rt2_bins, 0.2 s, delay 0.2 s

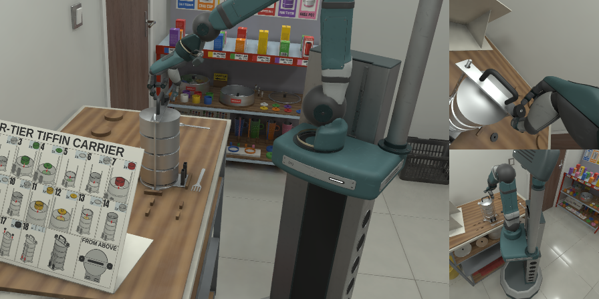R 238 -409 1147, -10 -6 -99, 51 -86 0, 19, tips 15 23 124, 16 71 126, 6 44 73. Base. Camera 1176 459 1620, -74 -51 -45, -59 80 6

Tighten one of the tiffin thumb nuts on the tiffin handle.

0 127 128 128 135 78 68 203 128 128 128 128 128 128 128 128 128 128 128 128
